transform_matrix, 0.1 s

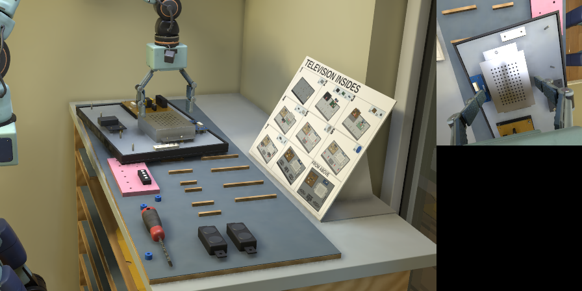R 494 111 102, 0 -2 -100, -100 -10 0, 122. Base. Camera 57 -1533 644, 32 88 -35, 95 -32 4
matrix: 0.098 -0.995 -0.003 0.494 -0.995 -0.098 -0.022 0.111 0.022 0.005 -1.000 0.102; gripper: 0.122
base: 0.000 0.000 0.000

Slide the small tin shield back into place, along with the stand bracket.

matrix: 0.106 -0.994 0.006 0.494 -0.994 -0.106 -0.025 0.111 0.026 -0.003 -1.000 0.095
